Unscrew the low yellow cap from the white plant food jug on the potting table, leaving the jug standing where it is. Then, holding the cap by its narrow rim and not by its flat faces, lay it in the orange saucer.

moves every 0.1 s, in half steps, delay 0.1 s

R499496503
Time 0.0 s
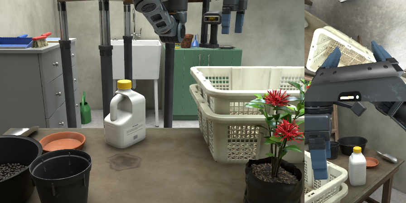C518 R574524531499600501569500573094e488489525

R489498496500508500500
R477500489500518500500
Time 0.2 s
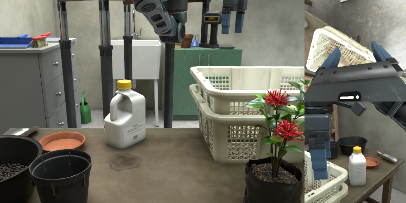C518 R573524531499600501570500571094e488489525

R461502479500532500500
R445504468500544500500e446514517
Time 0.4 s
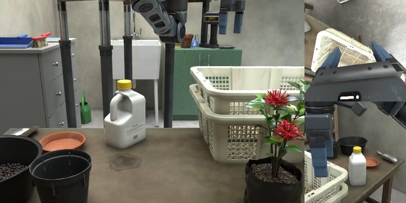C518 R569525529499600501578500563094e483489527

R428506459500558500500e435530517
R415508452500570500500e425526529
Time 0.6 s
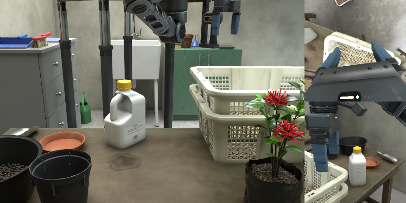C518 R561526524500600501590500544094e476493529

R408510446498574501500e419508545
R405510445498576501500e425498551
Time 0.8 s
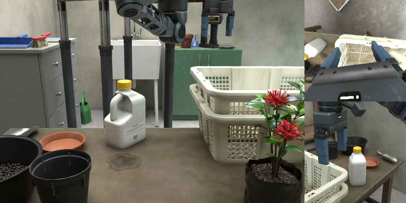C518 R551527518500600501599500517094e468494533

R406508447500576500500e432494552
R406508447500576500500
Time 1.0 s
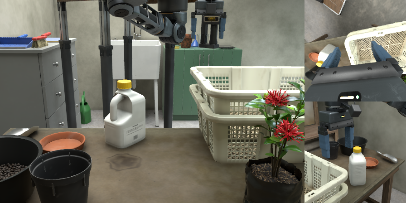C518 R541528512500600501599500488094e460493539

R408508446498576501500
R405510445498576501476
